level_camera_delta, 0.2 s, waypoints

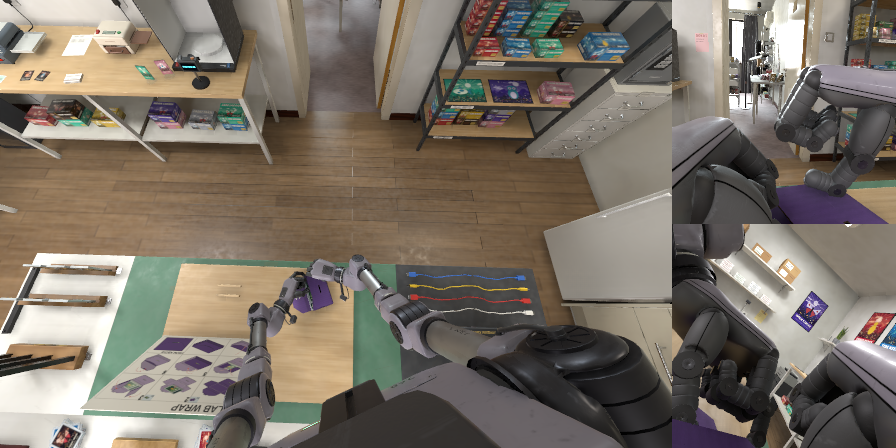R -114 969 119, -58 80 14, -78 -59 19, 8, tips 15 18 108, 22 42 64, 5 40 64, -11 38 59, -27 36 54. L -116 992 81, 65 71 28, 11 28 -95, 0, tips 20 -33 123, 22 -42 64, 5 -40 63, -14 -77 121, -27 -36 54. Base. Camera 1026, 0 94 33, 100 0 0

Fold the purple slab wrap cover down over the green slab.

R500500499500500501501t500499500i500500500m500500500r500499501l500499500 L498498500492500496500t501498499i500500500m500500500r500504499l500500500 B500500500
